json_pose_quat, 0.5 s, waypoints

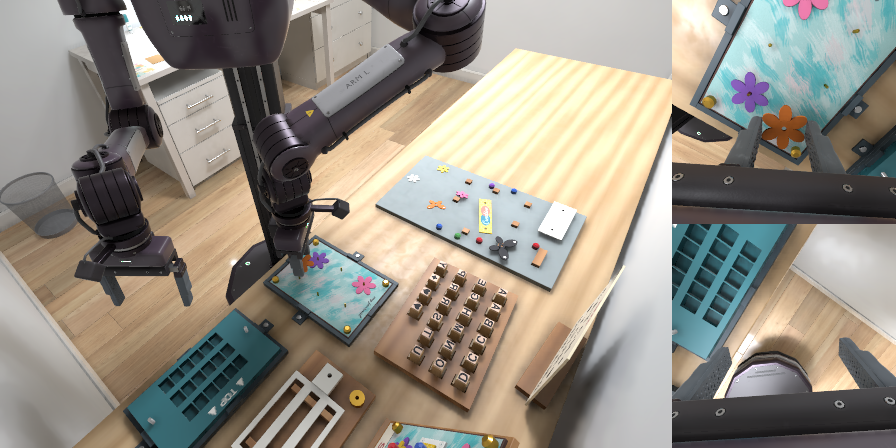R 520 -105 110, 17 -6 -98, -1 -100 6, 110. L 412 144 64, 0 0 -100, 99 -16 0, 43. Base. Camera 876 243 646, -69 -4 -72, 0 100 -5
{"right": {"position": [0.520, -0.105, 0.110], "rotation": [0.028, 0.996, -0.001, 0.086], "gripper": 0.110}, "left": {"position": [0.412, 0.144, 0.064], "rotation": [0.000, 0.762, 0.648, 0.000], "gripper": 0.043}, "base": [0.000, 0.000, 0.000]}

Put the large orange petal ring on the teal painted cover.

{"right": {"position": [0.519, -0.104, 0.110]}, "left": {"position": [0.419, 0.133, 0.039], "rotation": [0.004, 0.762, 0.648, 0.001], "gripper": 0.038}}
